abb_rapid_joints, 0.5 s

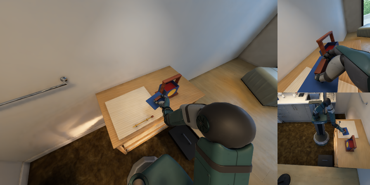R joints -58 37 127 -51 72, 339 516 184, -13 86 -49, 99 15 0, 54, tips 13 12 124, 21 81 126, 4 82 126. Torso joints 711. Base. Head 58 52. Camera -20 237 815, 33 52 -79, 85 -53 0
MoveAbsJ [-58.0,36.9,126.8,-50.6,71.5], vmax, fine, tool0;
g_MoveTo 54.3;
Set_thumb [13.5,12.3,124.4];
Set_index [21.1,80.7,125.8];
Set_middle [4.1,82.4,126.0];
Set_torso [710.7];
Set_base [0.0,0.0,0.0];
Set_head [58.0,52.1];

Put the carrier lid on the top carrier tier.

MoveAbsJ [-47.8,40.4,117.5,-45.0,70.4], vmax, fine, tool0;
g_MoveTo 39.6;
Set_thumb [16.6,28.6,122.6];
Set_index [20.8,65.4,123.8];
Set_middle [3.7,81.5,125.9];
Set_head [57.8,52.1];
